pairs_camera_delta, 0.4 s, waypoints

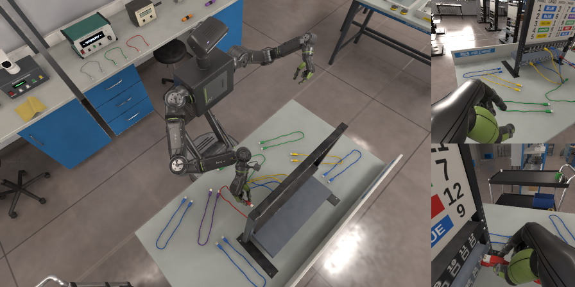R 145 267 1116, 47 78 42, -74 60 -30, 2, tips 15 34 125, 16 59 127, 7 44 71, -10 41 62, -22 39 57. L 466 -360 1367, -49 71 51, -56 -70 44, 14, tips 15 -27 124, 15 -67 126, 6 -43 74, -10 -41 66, -22 -40 59. Base. Camera 1322, -6 -49 -87

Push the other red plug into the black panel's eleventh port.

R: position x=+28 y=+30 z=-3 rotation rx=-0.3 ry=-0.1 rz=-0.3 grip=-2 thumb thumb_x=+1 thumb_y=+11 thumb_z=-3 index index_x=+2 index_y=-12 index_z=-4 middle middle_x=+0 middle_y=+0 middle_z=-4 ring ring_x=+0 ring_y=+0 ring_z=-4 little little_x=+0 little_y=+1 little_z=-3 | L: position x=+0 y=+0 z=+0 grip=+1 thumb thumb_x=+0 thumb_y=+0 thumb_z=+0 index index_x=+0 index_y=+0 index_z=+0 middle middle_x=+0 middle_y=+0 middle_z=+0 ring ring_x=+0 ring_y=+0 ring_z=+0 little little_x=+0 little_y=+0 little_z=+0 | base forward=+0 left=+0 turn_left=+0.0
